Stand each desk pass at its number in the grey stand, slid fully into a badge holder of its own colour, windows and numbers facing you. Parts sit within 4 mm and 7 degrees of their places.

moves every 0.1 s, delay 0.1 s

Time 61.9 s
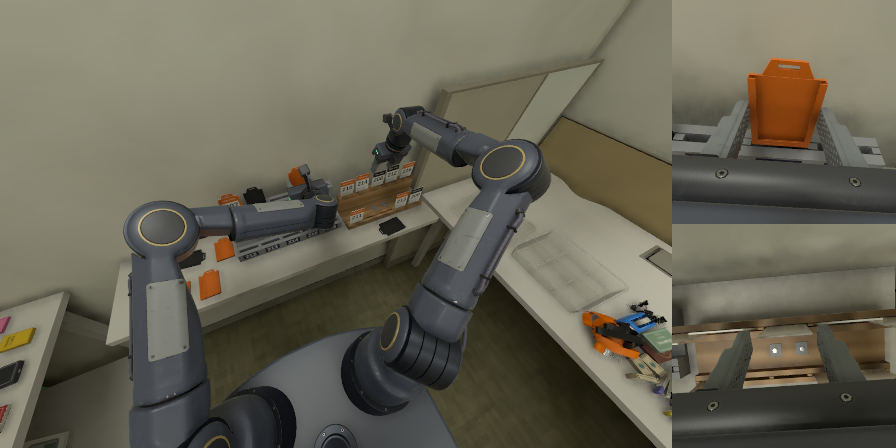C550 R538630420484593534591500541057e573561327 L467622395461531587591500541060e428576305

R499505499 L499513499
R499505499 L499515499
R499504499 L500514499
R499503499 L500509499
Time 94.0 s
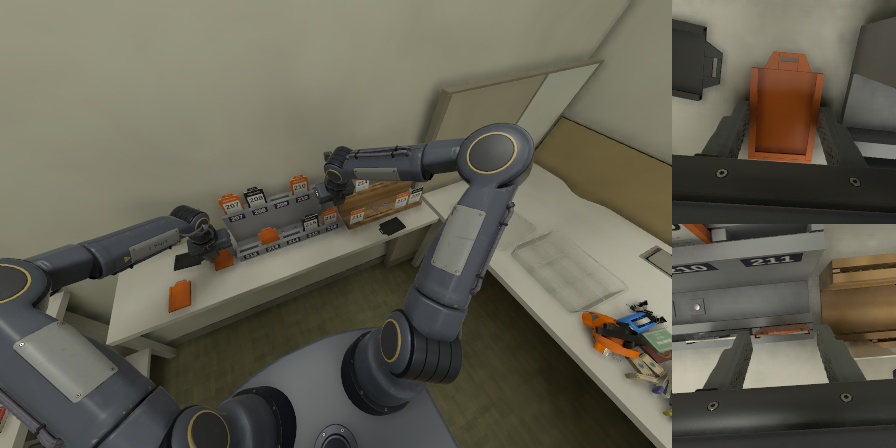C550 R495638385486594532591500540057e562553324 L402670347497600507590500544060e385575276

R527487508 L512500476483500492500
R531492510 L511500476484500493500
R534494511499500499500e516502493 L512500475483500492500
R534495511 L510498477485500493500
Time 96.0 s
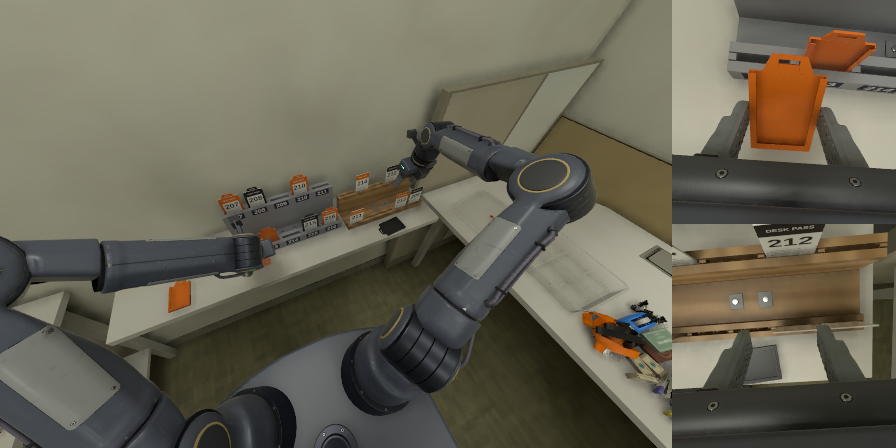C550 R561638409487596526591501542057e585563319 L440650343475580554591500542060e408552275

R505518501 L526496513518500508500
R501514499 L526497514518501508500
R499508498 L526497514518501508500
L525497514518500507500
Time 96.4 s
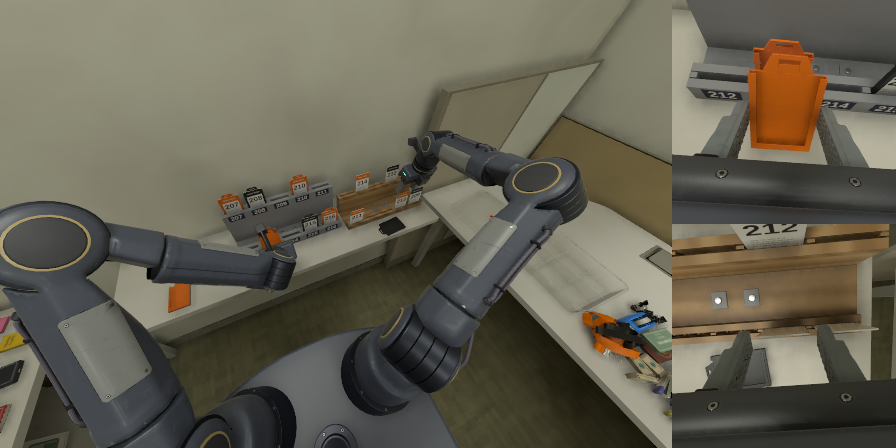C550 R562644409488596525591501542057e586565321 L450649348468564570591500542060e416555285

L524498516518500508500
L522498518518500508500
L517499522518500508500
L510499524517500507500
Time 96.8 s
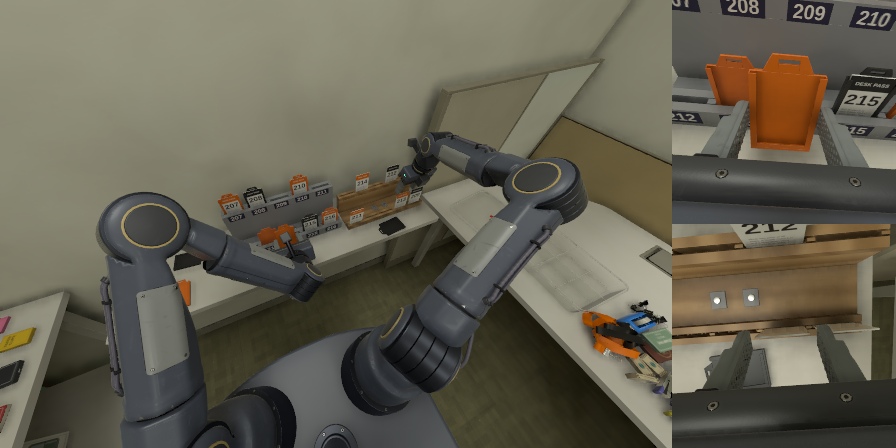C550 R562645409488596526591500542057e586565321 L460648357461537585591500542060e434566300

L501499524514501506500
L495499521510501504500
L494499512505500502500
L497499503501500501500
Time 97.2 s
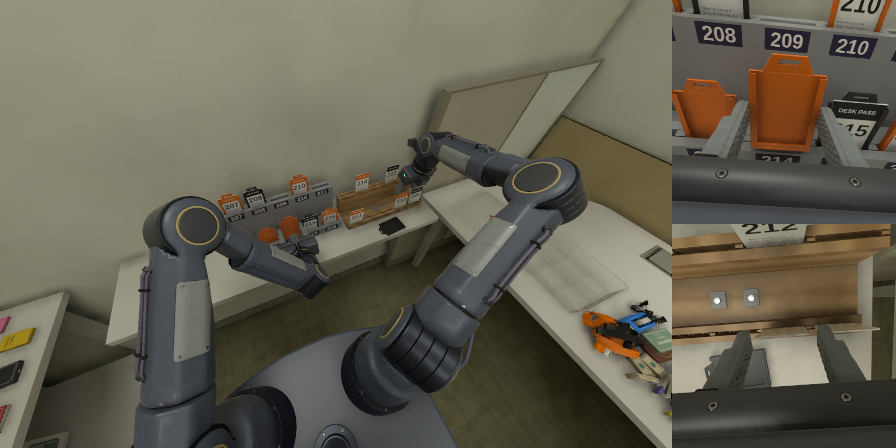C550 R562645409488596525591500542057e586565321 L460648366460521589591500541060e439572304

hold
hold
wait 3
R499499498 L499500498
hold
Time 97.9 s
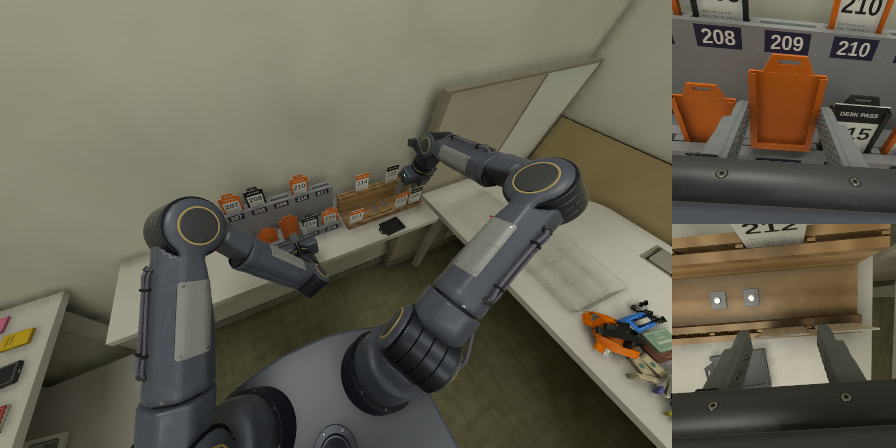C550 R562645409488596525591501542057e586565321 L459648366460521589591500541060e439572305

hold
hold
R499501499501501500500 L497501505502500501500
R498503498502501500500 L494504510504500501500
R498505498 L495508508
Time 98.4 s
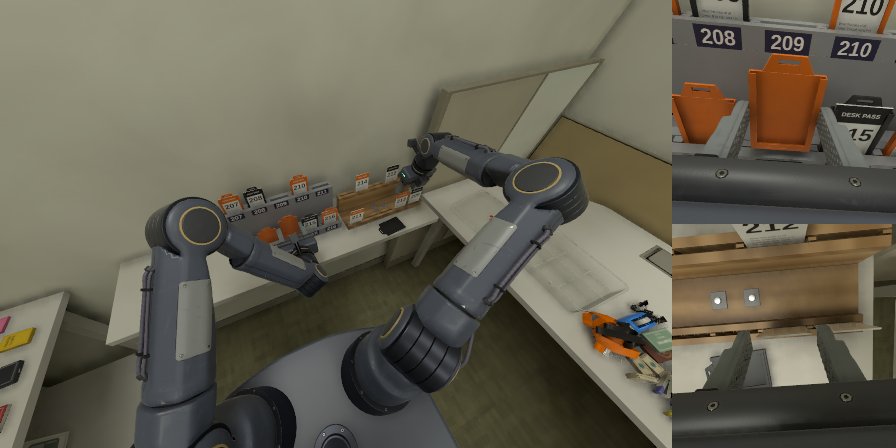C550 R562646409488596527591500541057e586565320 L458649368460519590591500541060e439574306

R499504498501500500500 L498510502
R500505498 L499513499
R500505499 L499515499
R500504499 L500514499
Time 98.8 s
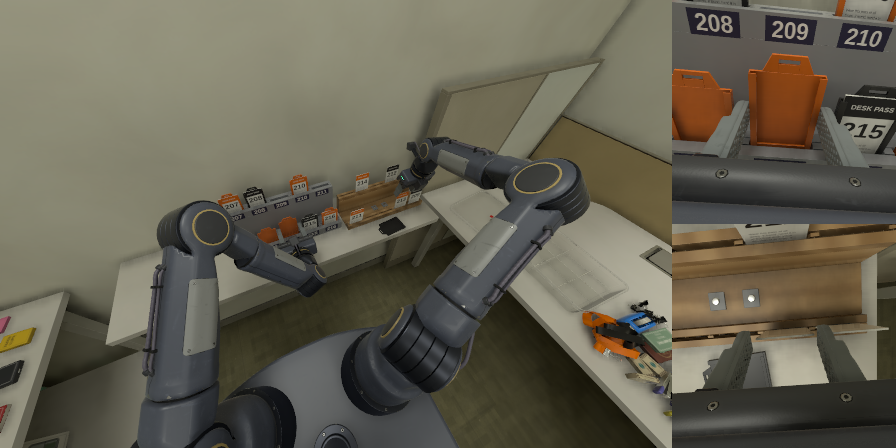C550 R562648409488595527591500541057e586566320 L458655369460518590591500541060e440579308

R499503499 L500509499
L499505498
hold
hold
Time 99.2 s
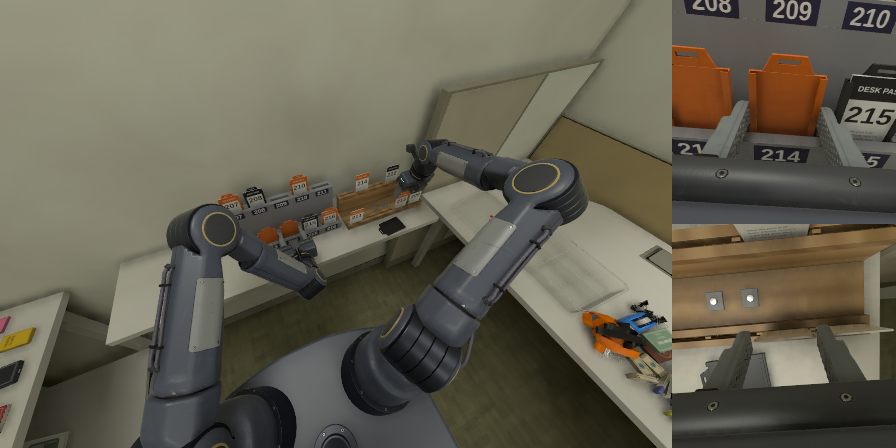C550 R561649409488595527591500541057e586566321 L458658369460518590591500541060e440581309

L500499499
R500499499500500500492 L500499499500500500510
Re504504500 L500499499500500500505
hold
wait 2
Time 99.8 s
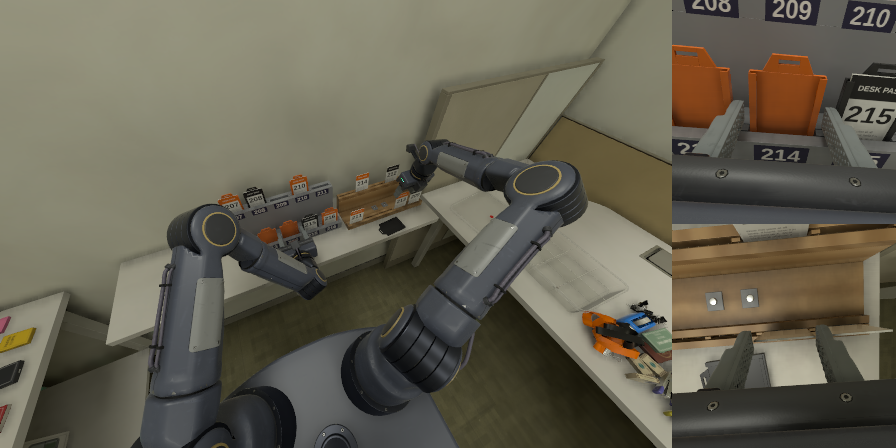C550 R562649409488595527591500541054e587567321 L458658369460518590591500541070e440581309

hold
R499497499500500500494 L500499497
R499490499 L505499486499500501500
R499480499 L508499474497500501500
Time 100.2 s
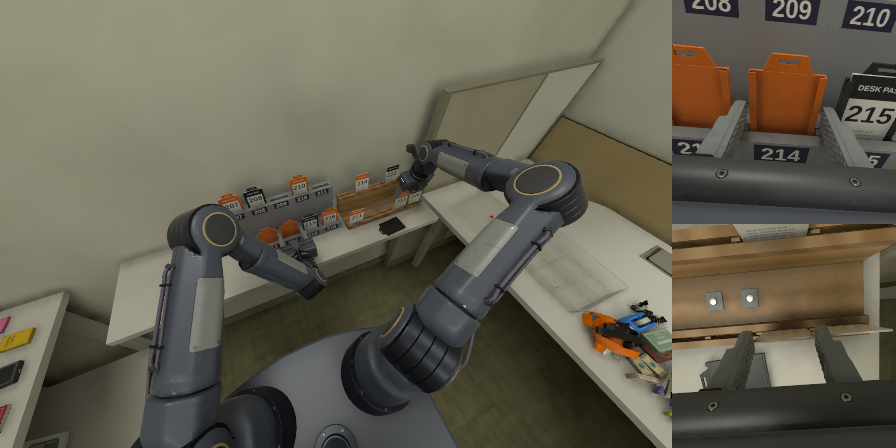C550 R562649409488595527591500541054e587567321 L458658369460518590591500541065e440581309

R498470498 L500497470492500503500
R494464498 L487496472487499505500
R485465494 L474494478483499506500
R476471489 L468495484481499506500
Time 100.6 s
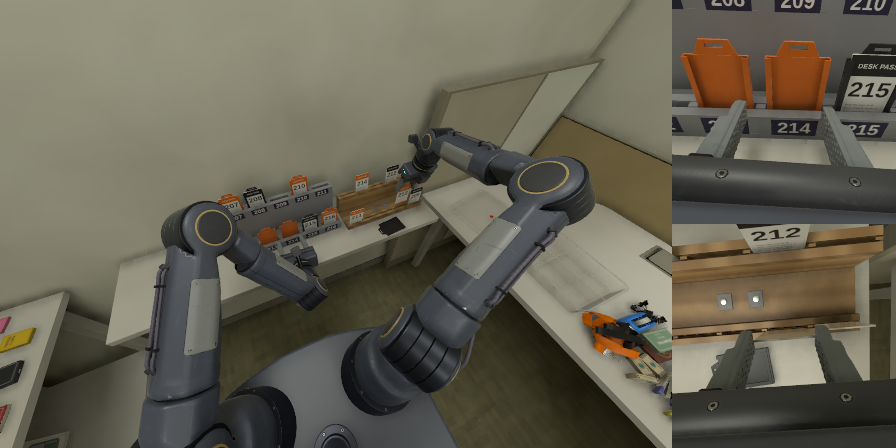C550 R560637409488595528591500541053e584561317 L457657357458528586591511541065e437573305

R468479484501500500500 L465495489480500505500
R464483482 L464495490480501504500
R461487481e490487492 L464495491481502503500
R461489481e491490494 L465495492481503502500
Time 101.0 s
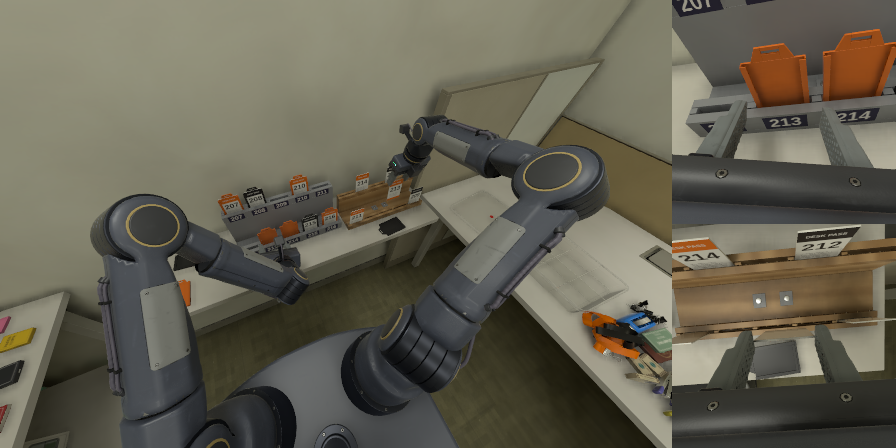C550 R547629402488595528591499541053e579554313 L442655352456548576590527534065e423561294

R461491481500500501500e490490495 L465495493481505501500
R461491480e489490496 L465496493481506501500
R460492480e489492497 L466496494481507501500
R460493480e489493499 L467496495481508501500
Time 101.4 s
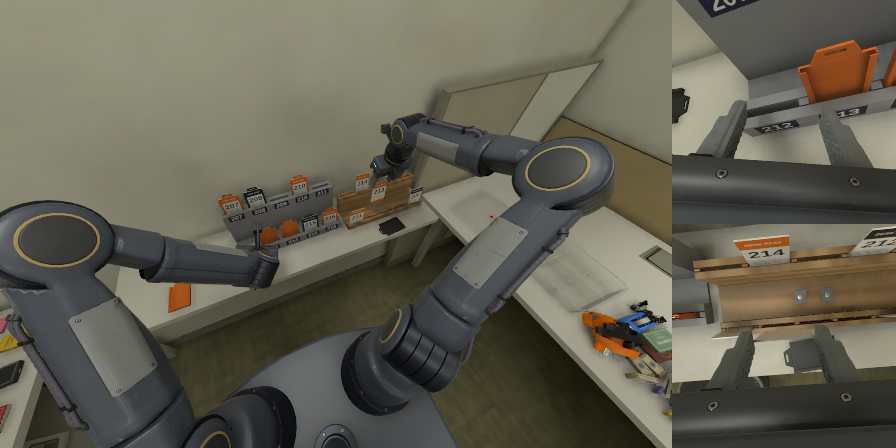C550 R531625395487595529591500541053e575550311 L428654350460567563591536519065e414552280

R460494480501500500500e489494500 L467497495482509500500
R460494481 L469497495483510500500
R461494481 L471497495484511500500
R460495480 L471497496484512500500
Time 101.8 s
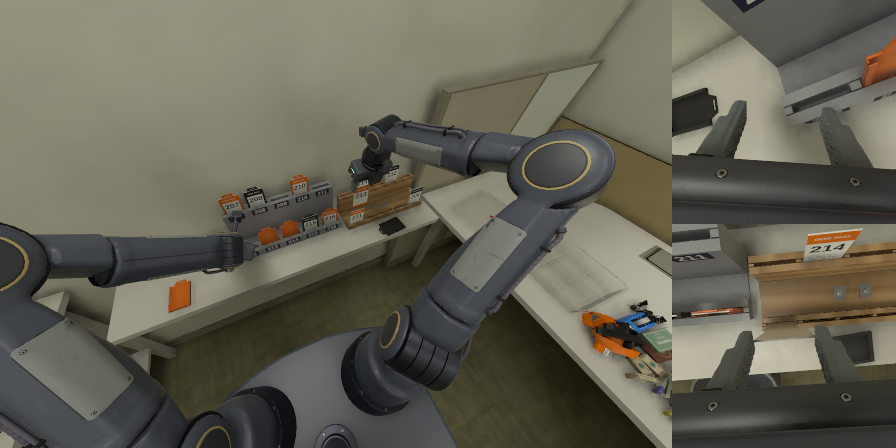C550 R515623387487595530591499541053e570547311 L415652348468581549592539497065e408548270

R460495480 L471498496484513501500
R461496481500500501500 L473499496485513501500
R461496481 L474499496485514501500
R461496481e487502513 L475500497486514501500
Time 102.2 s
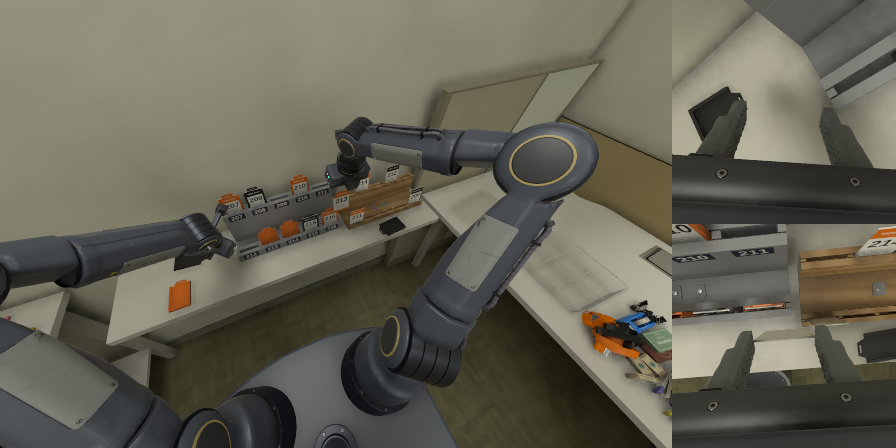C550 R498621379487595530591500540053e565546314 L404652347475590535589536473065e401551266

R460496481e485504515 L475500497486515501500
R460497481501500501500e482504515 L475500498486515501500
R460497481 L476500498486516502500
R460497481 L476500498487516502500
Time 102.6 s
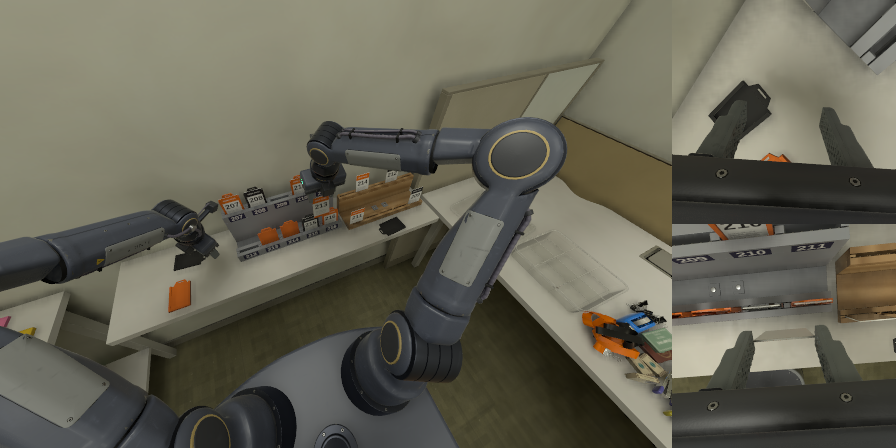C550 R484620372487594530591500540053e560547318 L395652346479595523582530452065e396555266

R461497482 L478501498488515502500
R460498482 L477502499488515503500
R460499482501499500500 L479503500488515503500
R461499483e469508514 L479504500488516503500
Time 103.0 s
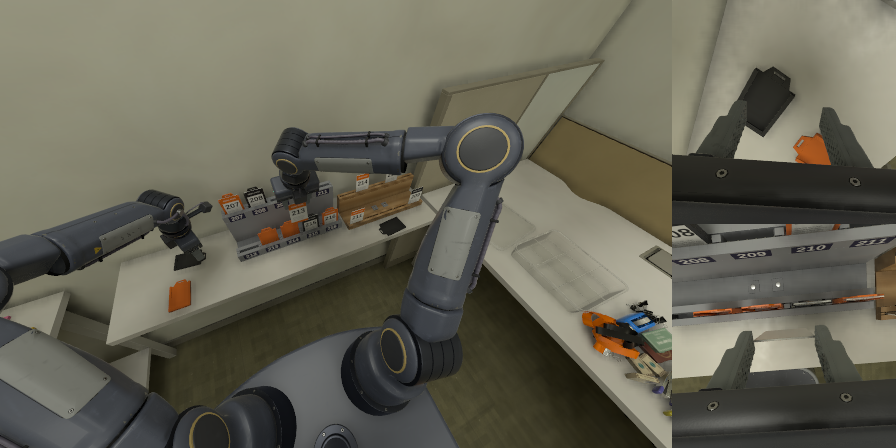C550 R467619365486594530591500540053e549548324 L385653346480598510568521430065e392561269

R459500484501500501500e467509514 L479506501488516504500
R460503486e465510512 L481509501489516504500
R464507492 L484512502489516505500
R472510499 L487515502490515505500
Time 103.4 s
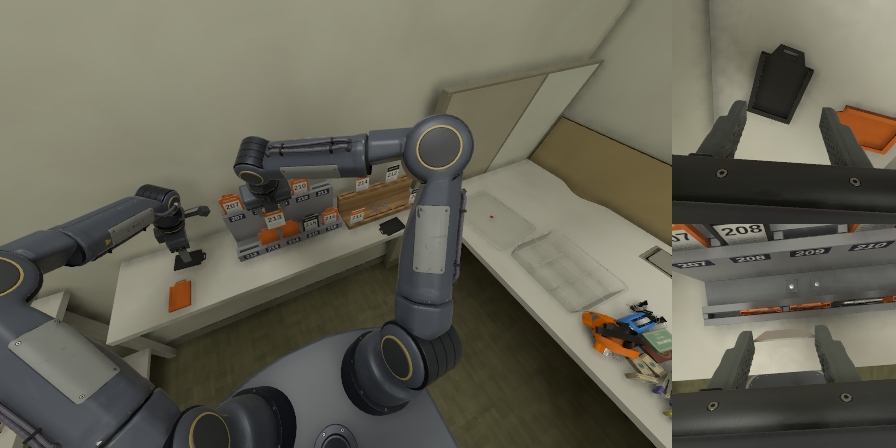C550 R451620358486594531591500541053e535551329 L376656346477597498549510414065e390567275

R481512506 L493518503492512504500
R490512509 L497519502494508502500
R497508507 L500513500497505502500
L500504499499502501500
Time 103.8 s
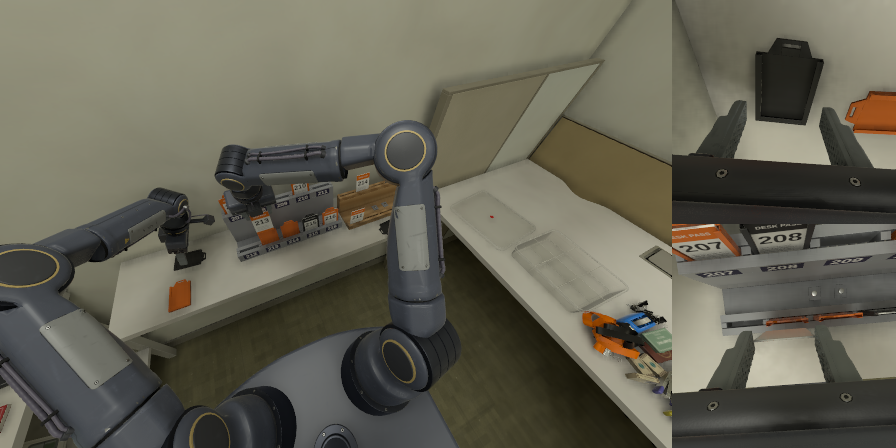C550 R442625359486594531591500541053e527555332 L372663347472595490533500406065e390574281

L501499499
hold
hold
hold
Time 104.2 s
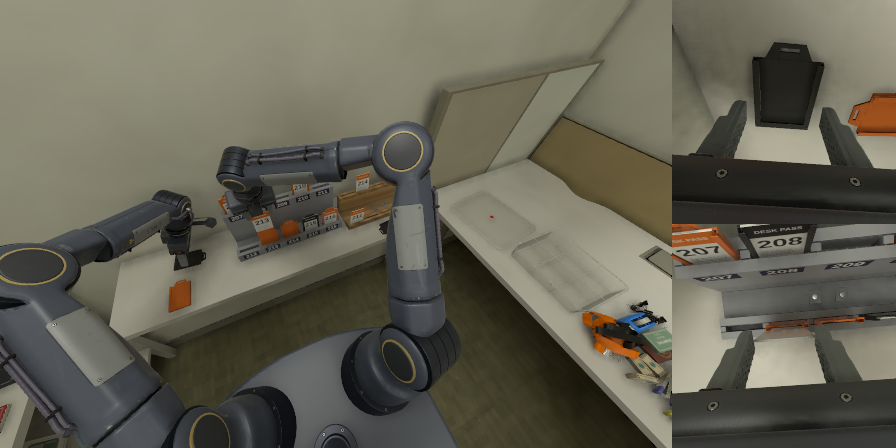C550 R441626360486594531591500541053e527556332 L372664347471595490532500405065e390574282

L502499500
R502499500
hold
hold
hold
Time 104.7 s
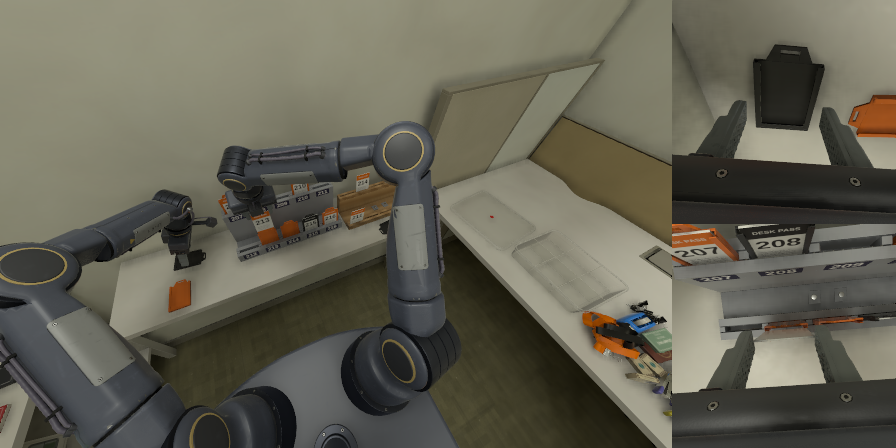C550 R442626361486594531591500541053e527556332 L373664347471595490532500405065e390575282

R500502500501500500500 L501503499
R499505502502499500500 L501507499
R500507501 L500509499
R500508500 L500507499
R501513499 L501506499
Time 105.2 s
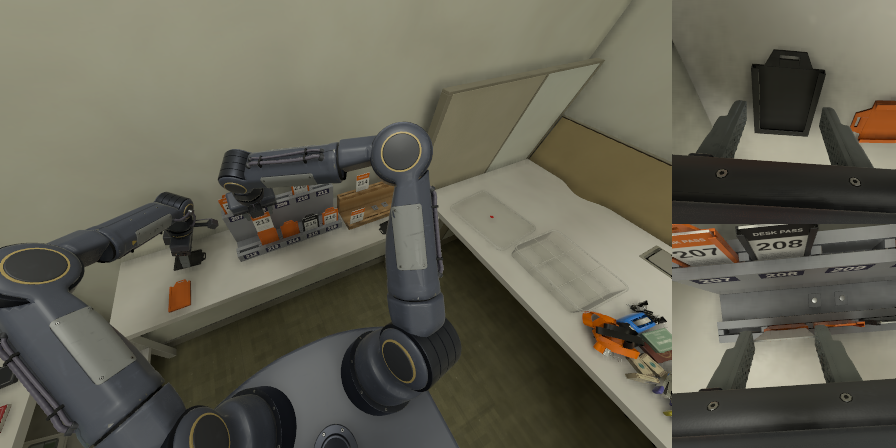C550 R441628361486593533591500541053e526556333 L372667347471595490532500405065e390576283

R501519499 L501505499
R502525499e495510509 L501503499
R501529499 L501502499
R501530499500500500500 L501502500
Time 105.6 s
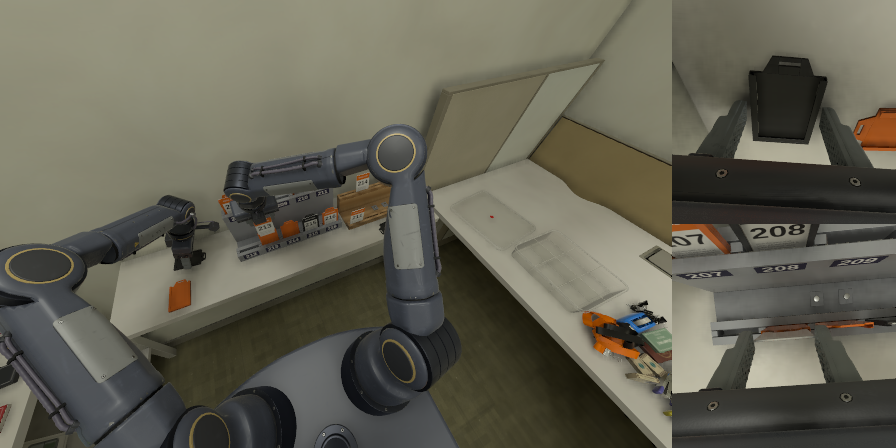C550 R441635361486593533591499541053e525558334 L373669347471595490532500405065e390577283

R501528500
R501521499 L500500499
R501512499
hold
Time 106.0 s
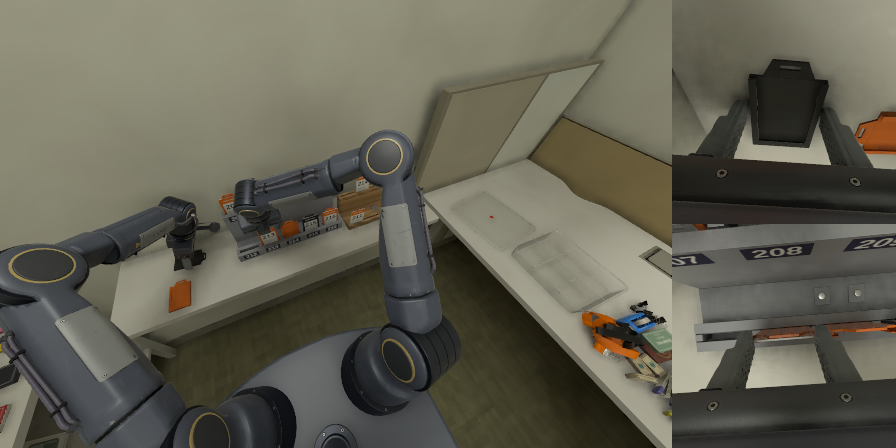C550 R442647361486593533591499541053e522563337 L373671347471595490532500405065e389577283

hold
hold
R501500500500500500510 L501499500501499500491
R501500500500500500504
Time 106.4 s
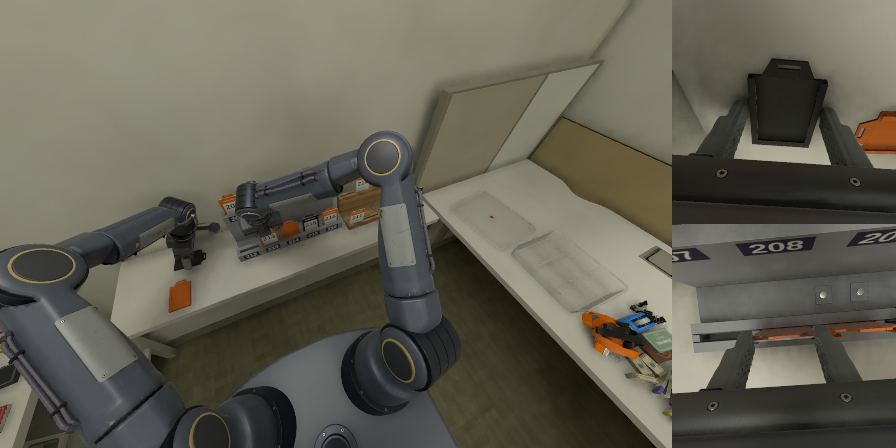C550 R441648361486593533591499541053e522563337 L372670347471595490532500405065e389577283

L501499499500500500500
hold
R501499499
R501499499500500500496 L501499500500500500494
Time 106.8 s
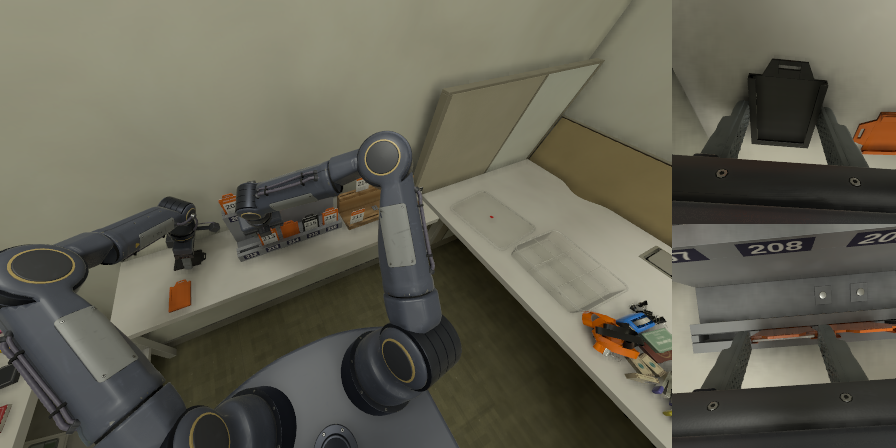C550 R442648361486593533591499541060e522563337 L373670347471595490532500405060e389577283

hold
hold
R501495499 L501495499502498500500
R501488499 L501486499504495499500
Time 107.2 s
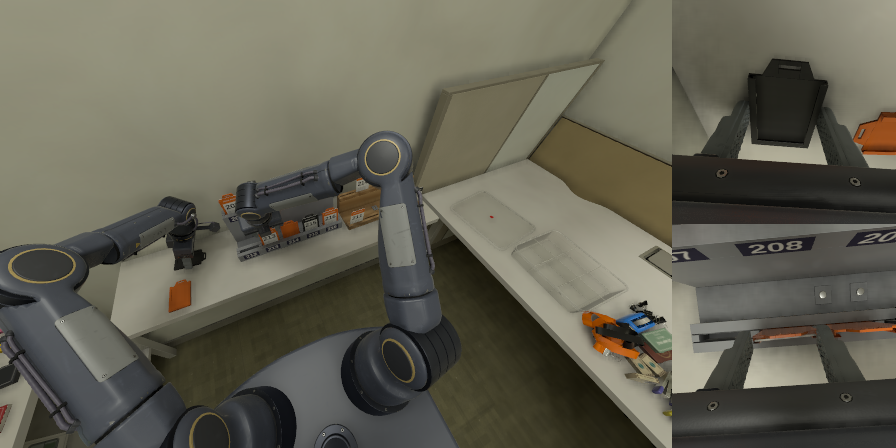C550 R442648361486593533591499541057e522563337 L373670347471595490532500405060e389578283

R502479500 L501480499507492497500
R504473502e508494497 L502479499510488495500
R510473506e513494497 L504481498512486495500
R519477511499500500500e519494498 L507481498513485495500
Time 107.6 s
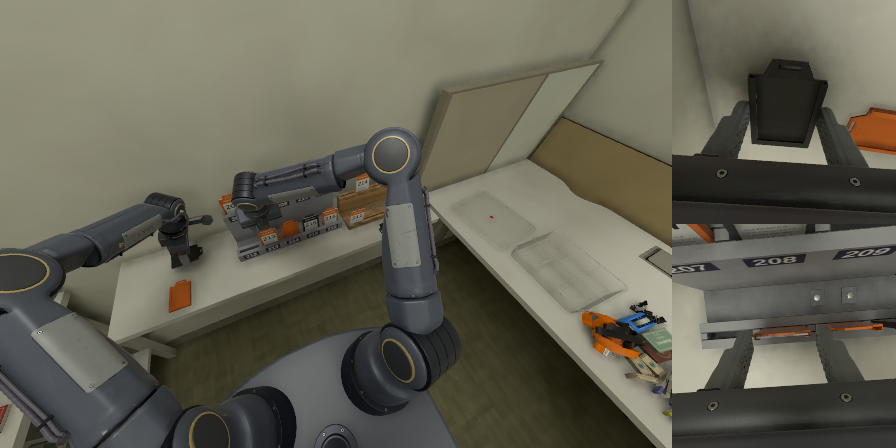C550 R443638362486593533591499541056e526560335 L373662347477597499548511413060e388571276

R526481516e523494498 L511482497513485495500
R530485519499501499500e525496498 L513484497513485495500
R532489519499500499500 L516487497513486496500
R532489520 L517488498513486496500
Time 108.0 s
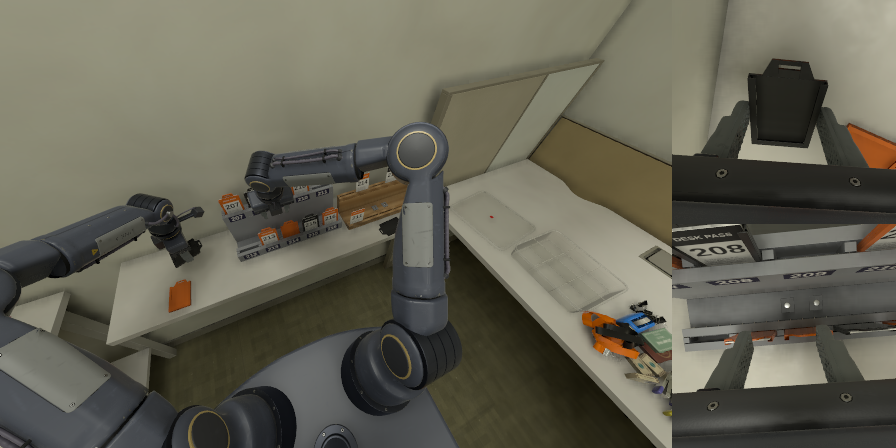C550 R453632369487594532591499541056e534557335 L377656346482598512564521426060e388565270

R533490520499500500500 L518489497513486496500
R533491521 L519490497514485496500
R533492521498500499500 L520491496514486496500
R532492520 L521492497514487496500
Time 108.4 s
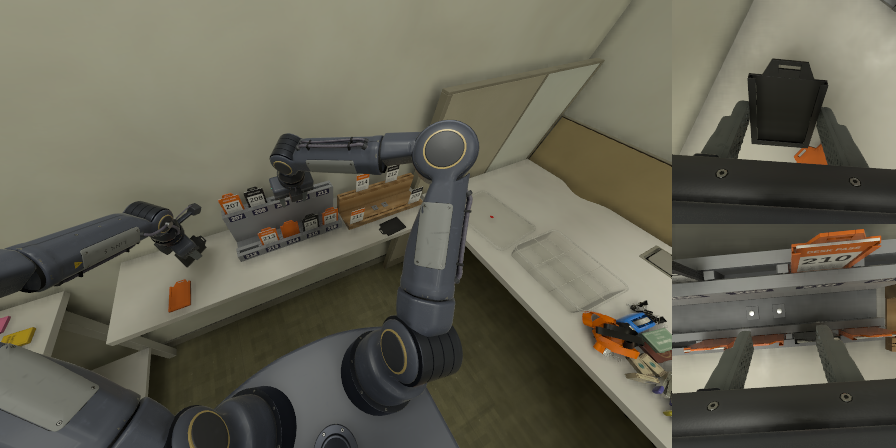C550 R466628378487594530591500541056e544556333 L385652346482595527579530446060e390558263

R533492520e520502499 L520493497515487496500
R533492520499501500500 L521493497515486497500
R533493520 L521493496515487497500
R533493521499500499500 L522494496516487497500
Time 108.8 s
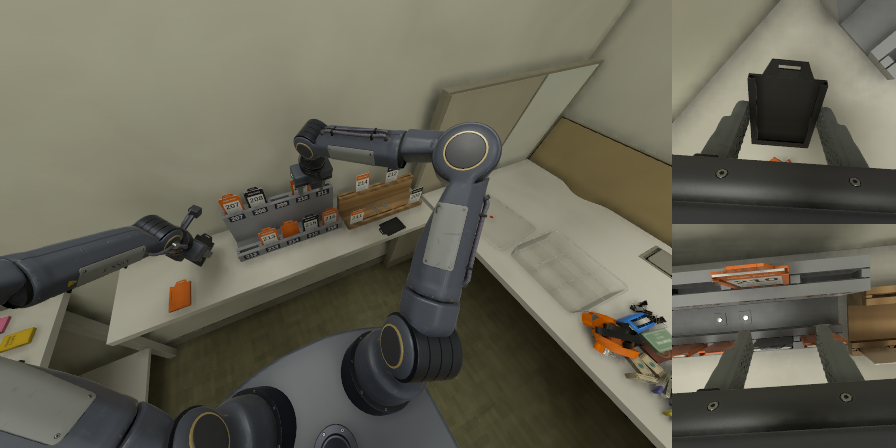C550 R481625388487595528591500541056e554556331 L394649345479587545589535472060e398549258

R532493520 L522495496515488496500
R531493519499500500500 L523496496515489496500
R530494518499500500500 L522496496515489497500e501500501
R530494519499500499500 L523496497516489496500
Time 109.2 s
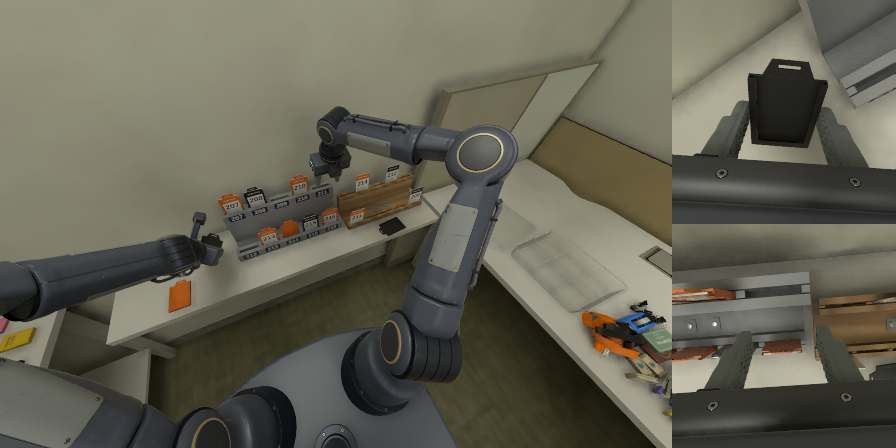C550 R492623396488596527591500541056e558556330 L402648343476578557593535491060e404545257

R531495520499500499500e510509503 L523496498517489496500
R533496521e511510504 L525497498518490496500
R534496521499500500500 L526497498519490495500
R532496520499500500500 L526497499519491495500
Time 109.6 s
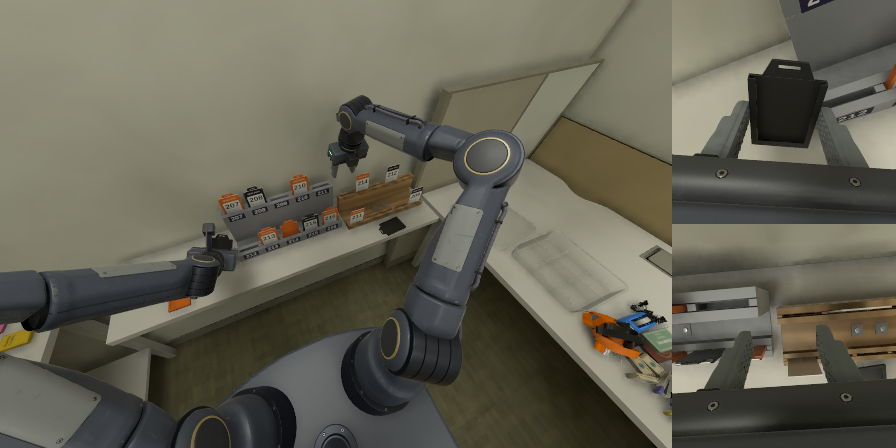C550 R505621405488596525591500541056e563559331 L412647342470564570595530513060e401548259

R532498520499500499500 L526498499518492494500
R532501520 L527499500518492494500
R529504518499500499500 L525501503518492494500
R522511513 L521503509519492494500e500540547
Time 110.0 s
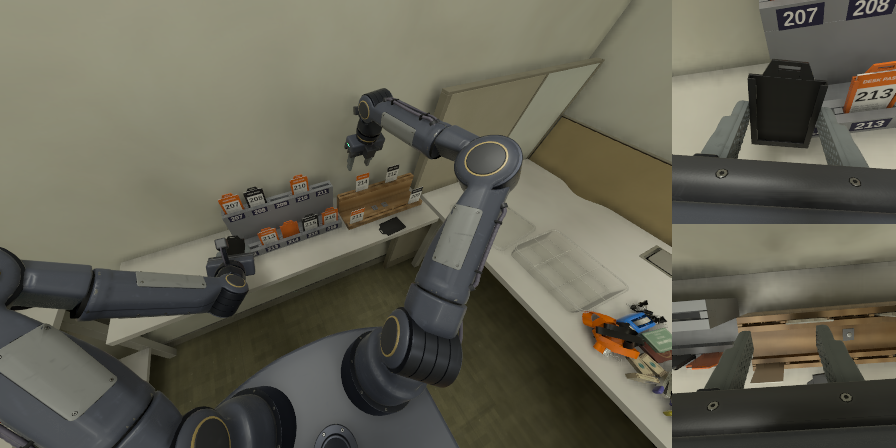C550 R518621413489597524591500542056e566562332 L423646343465547581594516531060e398556272

R513516507 L512504515517493494500e498540539
R505517502 L501504519513495495500
R501513500 L495502517508497497500
R499507499 L495500509504499499500
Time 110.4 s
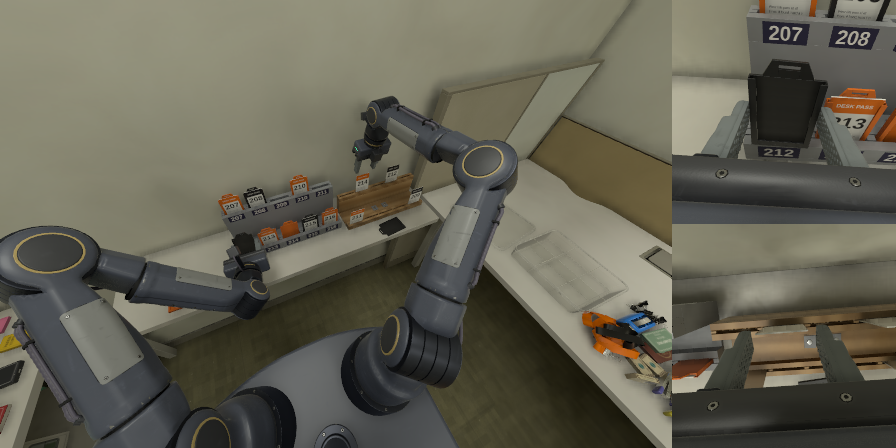C550 R523628416489597523591500542056e567566334 L427648349461532586591501541060e398571287

hold
hold
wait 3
R499498498 L499500498
hold
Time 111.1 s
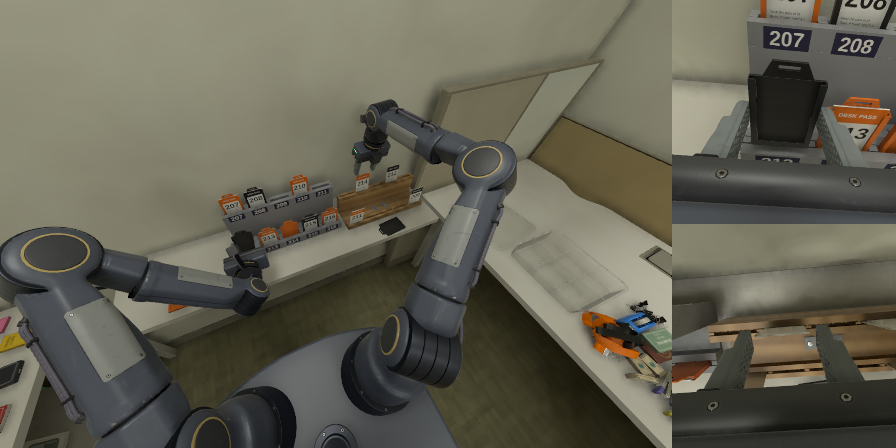C550 R523629417490597523591500541056e567566335 L426648351461531587591500541060e397573288

hold
hold
R500499499500500500497
hold
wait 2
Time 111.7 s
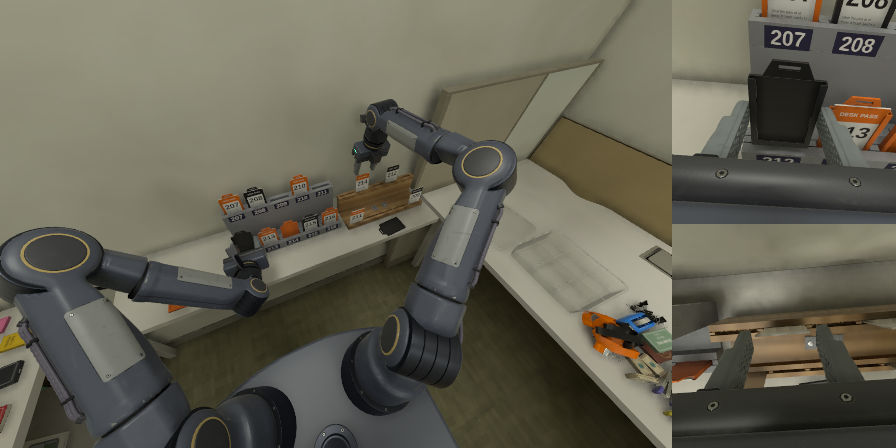C550 R523629416489597523591500541053e567566335 L426648351461531587591500541060e397573288

hold
hold
hold
R499499498500500500504
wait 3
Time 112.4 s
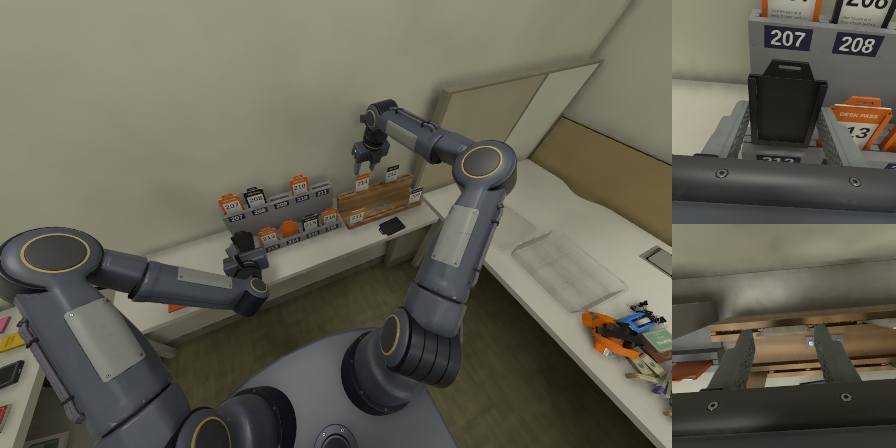C550 R523629416489597523591500541055e567566335 L426648351461531587591500541060e397573288

hold
hold
R500499499
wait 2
R499501499 L497501504500499499500
R499504499501501500500 L495503508500499498500
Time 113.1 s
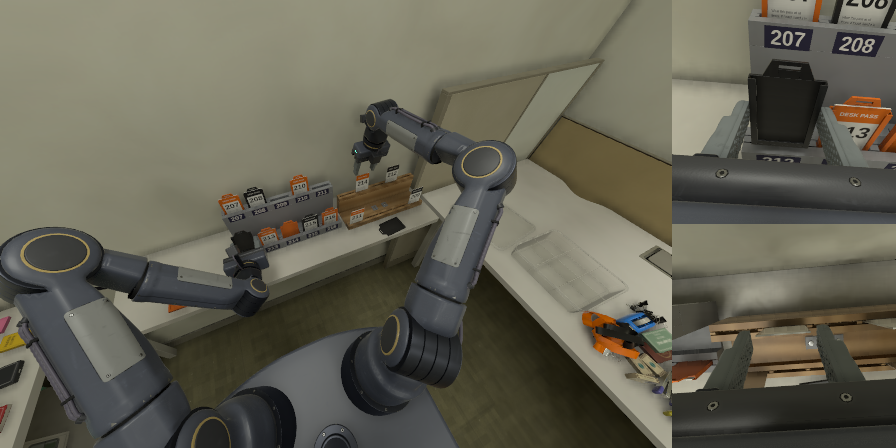C550 R523629416489597523591500541057e567566335 L426648351461531587591500541060e397573288

R499506499 L496507507
R500505499e503505502 L498510502
R500505498 L500514499
R499505498 L500515498
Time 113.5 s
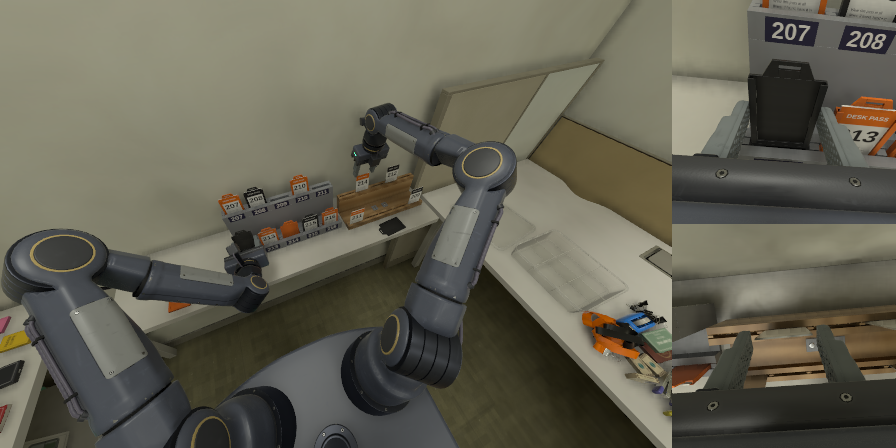C550 R523631416490597524591500541057e568567335 L424652354461531586591499542060e396575289

R500504498 L500514499
R500504499 L500510499
L500505499
hold
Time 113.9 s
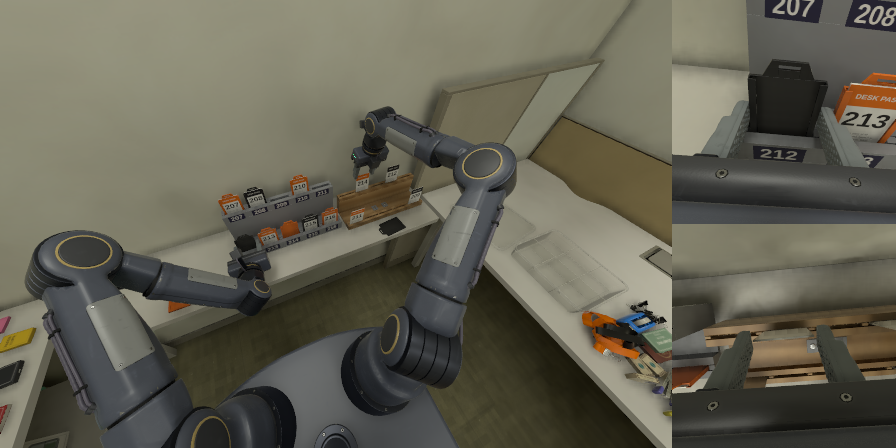C550 R522634416490597523591500541057e568568335 L424657354461531586591499542060e396580292

hold
hold
R500499498500500500493 L500499498500500500510
L500499498500500500505
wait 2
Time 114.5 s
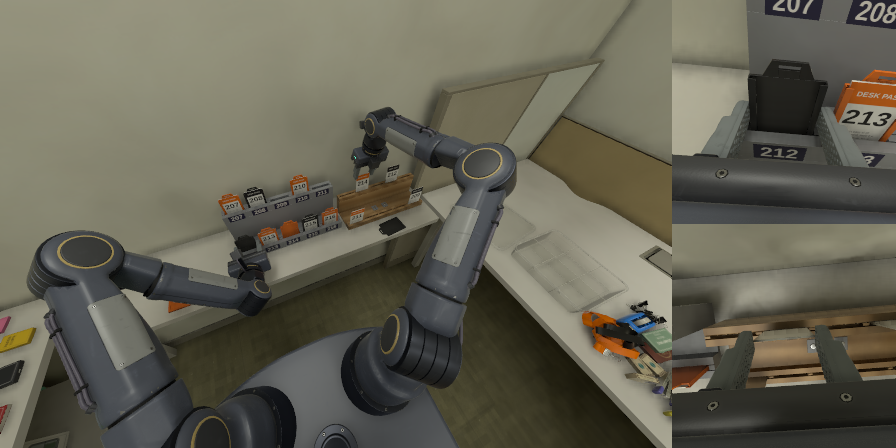C550 R523634416490597523591500541054e569568335 L424658353461531586591499542066e396581292

L499499499
R499499499500500500494
R499493499 L502499493
R499484500 L508499480498500499500
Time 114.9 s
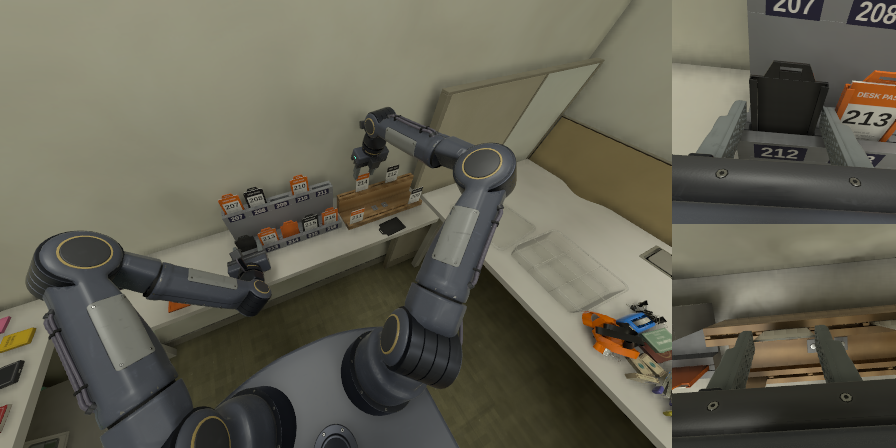C550 R522634416490597523591500541054e569568335 L424657353460531586591499542065e396581292

R498473500501500500500 L508499471493500497500
R497465499 L502498470487500495500
R490466493 L492498473483500493500
R482474485501500500500 L483498476481501492500
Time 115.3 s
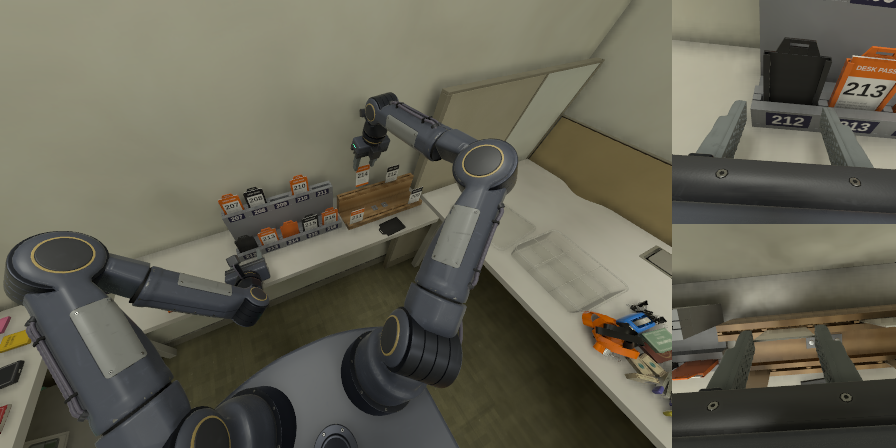C550 R521621416489597524591500541053e566564333 L425657341463547580591500542065e394573285

R473484476 L477498479481501492500
R469490470501500501500e498488489 L475497481481500492500
R466495468 L474497483481500492500
R467498468501500501500 L474497485481500491500
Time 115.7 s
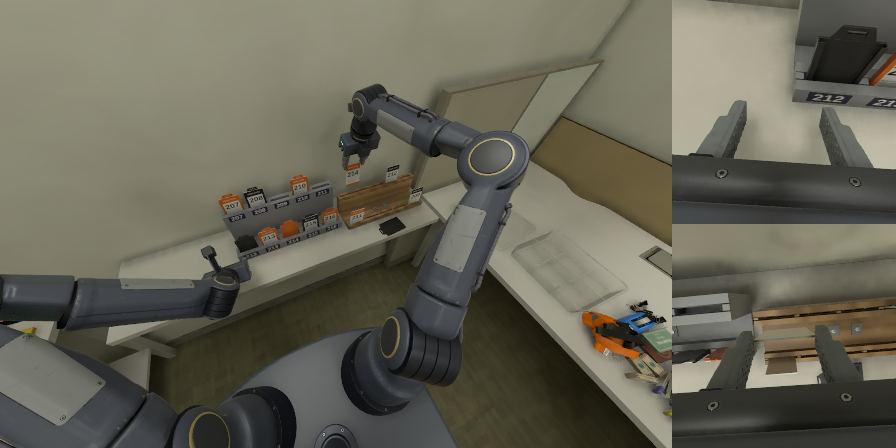C550 R509616405489596525591500540053e564558329 L415656334470571564591501542065e392557263

R466498468 L474498486481500491500
R466499467501500501500 L474497487482500492500
R467500468501500501500 L475497487483501492500e500493480
R466500468 L473497487482501492500e489503484
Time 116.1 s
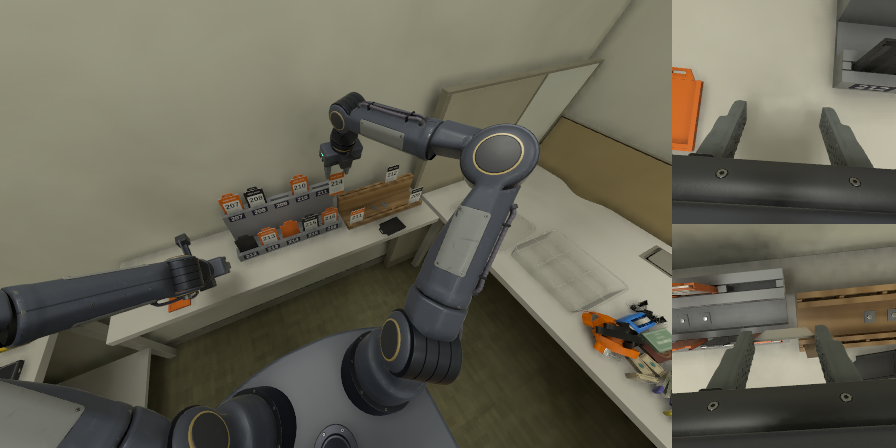C550 R495616392488596527592500540053e561553325 L404655329480588544591500541065e395548251

R466500468501500501500e490495499 L473499486481501492500e483511490
R465501467502500501500e489496500 L474499486480501492500
R465502467 L474500486480501491500
R465503468 L474500486481501491500
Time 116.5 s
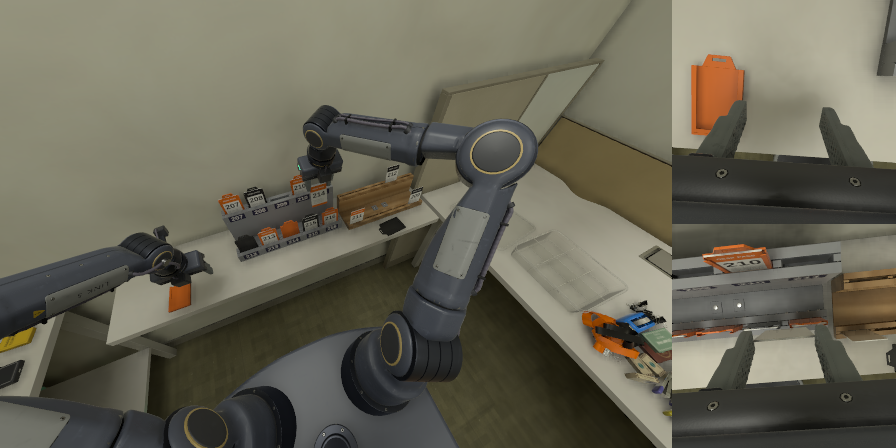C550 R482617380487595529592500540053e558551324 L395655324490597522591500541065e390552248

R465504469501499501500 L474501486481501492500
R465505471 L475502487481501492500
R465508475501500501500 L475506488481500492500
R469512485 L477513489481500493500
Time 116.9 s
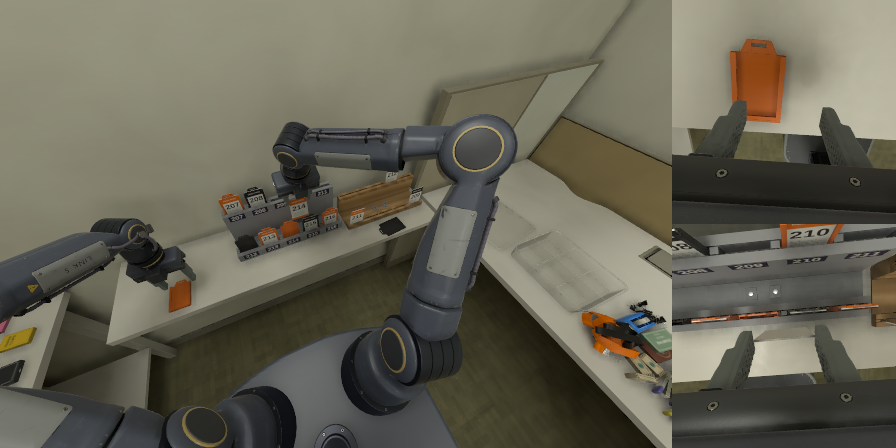C550 R468619368486594530591500541053e550549325 L384655319503600495592499540065e384560251

R477515496501500500500e481511514 L484518492483500494500
R486516506 L493521496487501495500
R494512509 L498519498491500497500
R499505505500500501500 L500510499496500499500
